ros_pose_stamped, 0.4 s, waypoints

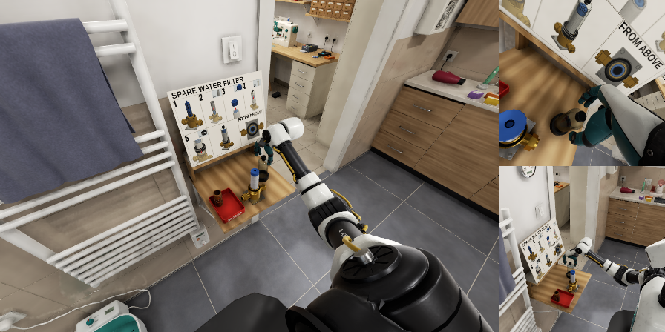R 555 -467 126, 0 1 -100, 100 0 0, 60, tips 15 9 124, 24 84 125, 6 85 125, -10 40 66, -22 39 60. Base. Head -35 43. Camera 70 -53 684, 59 -41 -69, -57 -82 1
pose: {position: {x: 0.5552, y: -0.4674, z: 0.1258}, orientation: {x: -0.708, y: -0.706, z: -0.003, w: 0.002}}
gripper: {position: 0.0602}
thumb: {thumb_x: 0.0148, thumb_y: 0.0093, thumb_z: 0.1244}
index: {index_x: 0.0241, index_y: 0.0844, index_z: 0.1254}
middle: {middle_x: 0.0059, middle_y: 0.0846, middle_z: 0.1254}
ring: {ring_x: -0.0100, ring_y: 0.0401, ring_z: 0.0661}
little: {little_x: -0.0216, little_y: 0.0387, little_z: 0.0599}
base: {forward: 0.0000, left: 0.0000, turn_left: 0.000}
head: {pan: -0.603, tilt: 0.744}

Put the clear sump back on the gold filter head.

pose: {position: {x: 0.5555, y: -0.4673, z: 0.1037}, orientation: {x: -0.708, y: -0.706, z: -0.003, w: 0.001}}
gripper: {position: 0.0488}
thumb: {thumb_x: 0.0148, thumb_y: 0.0153, thumb_z: 0.1244}
index: {index_x: 0.0241, index_y: 0.0794, index_z: 0.1254}
middle: {middle_x: 0.0059, middle_y: 0.0796, middle_z: 0.1253}
ring: {ring_x: -0.0103, ring_y: 0.0404, ring_z: 0.0657}
little: {little_x: -0.0214, little_y: 0.0387, little_z: 0.0600}
base: {forward: 0.0000, left: -0.0001, turn_left: 0.000}
